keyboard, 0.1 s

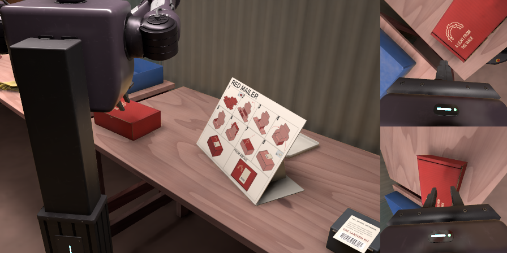R -260 579 1348, 20 88 42, -39 47 -79, 34. L -411 550 1523, 27 96 11, -7 14 -99, 0. Base. Camera 724, 0 45 89, 100 -1 0

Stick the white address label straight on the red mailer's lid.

R> a1 L> a1 w1 B -2 -1 -0.5
